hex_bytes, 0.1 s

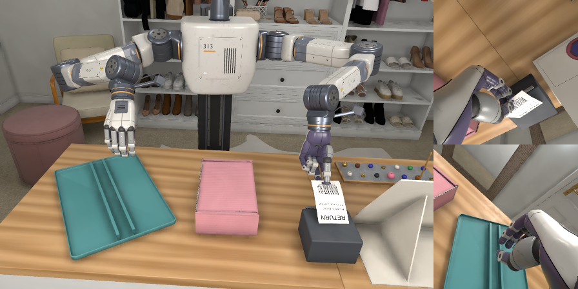R -225 459 731, 2 100 -8, 10 -9 -99, 9, tips 15 34 124, 21 59 125, 4 58 125, -13 59 122, -27 61 110. L 297 499 658, -1 49 -87, 0 -87 -49, 0, tips 15 -40 124, 23 -52 124, 6 -51 125, -10 -42 56, -22 -42 51. Base. Camera 629, 1 51 86, 100 -2 0

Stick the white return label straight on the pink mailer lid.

7FF7FF7FB800800800EAB80080080080080080080080080080080080080080080082F7FB7B88018BE78FFFF800800800800800800800800800800800800800800800800800800
